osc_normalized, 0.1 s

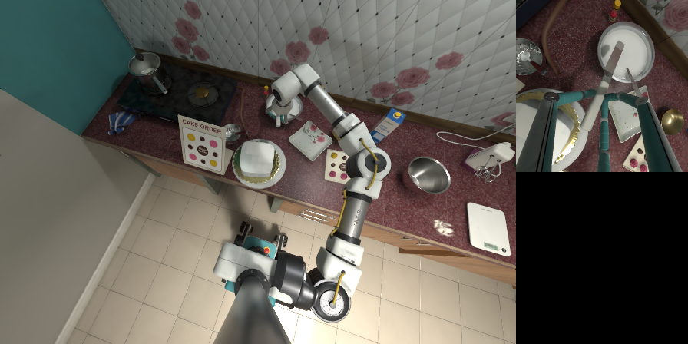R 694 99 200, 32 6 -95, 24 -97 2, 11, tips 0 -19 199, 4 8 199, -2 8 198. Base. Camera 114 14 961, 34 12 -93, 32 -95 0

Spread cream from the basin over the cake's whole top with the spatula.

[0.049, 0.019, -0.064, -0.002, 0.014, 0.000, 0.16, 0.000, 0.000, 0.000, 0.000, 0.000, 0.000, 0.000, 0.000, 0.000, 0.000, 0.000, 0.000]
